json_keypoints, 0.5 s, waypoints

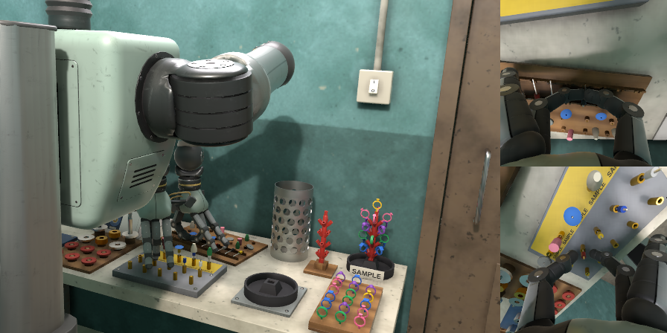R 352 43 54, 0 -3 -100, -76 -64 2, 16, tips 0 -18 145, 23 97 134, 0 16 147, -23 100 131. L 529 45 15, -1 -6 -100, 17 98 -6, 0, tips 0 9 128, 23 -96 135, 0 -4 130, -23 -100 132. Base. Camera -531 -540 500, 91 36 -22, 38 -92 5
{"right": {"points": [351.8, 46.4, 173.9, 365.5, 54.2, 53.6, 337.8, 30.8, 54.4], "thumb": [0.0, -17.6, 144.5], "index": [23.0, 97.0, 134.1], "middle": [0.0, 16.4, 146.6], "ring": [-23.0, 100.2, 131.3]}, "left": {"points": [530.2, 52.1, 134.6, 530.4, 55.2, 14.2, 527.0, 35.5, 15.4], "thumb": [0.0, 8.9, 128.0], "index": [23.0, -96.1, 134.6], "middle": [0.0, -4.4, 129.9], "ring": [-23.0, -99.5, 131.9]}, "base": [0.0, 0.0, 0.000]}

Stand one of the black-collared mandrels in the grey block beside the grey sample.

{"right": {"points": [352.7, 38.5, 198.8, 371.2, 52.7, 79.7, 345.1, 27.0, 78.2], "thumb": [0.0, -18.5, 145.3], "index": [23.0, 100.3, 130.7], "middle": [0.0, 16.3, 146.6], "ring": [-23.0, 103.0, 129.5]}, "left": {"points": [527.5, 62.3, 149.7, 531.7, 66.3, 29.4, 527.2, 46.8, 30.3], "thumb": [0.0, 7.9, 127.0], "index": [23.0, -92.2, 137.6], "middle": [0.0, 0.0, 127.1], "ring": [-23.0, -96.7, 134.1]}, "base": [0.0, -0.1, 0.000]}
